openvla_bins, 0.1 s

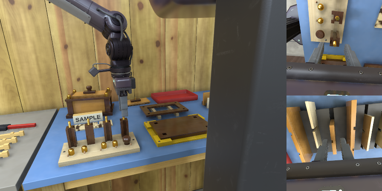R 421 -13 875, 4 96 29, 26 28 -93, 28. L -69 51 629, 3 96 29, -26 -28 93, 46. Base. Camera 351, -4 -96 -29

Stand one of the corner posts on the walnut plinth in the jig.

128 137 131 128 127 128 64 129 139 132 128 128 127 107 128 128 128
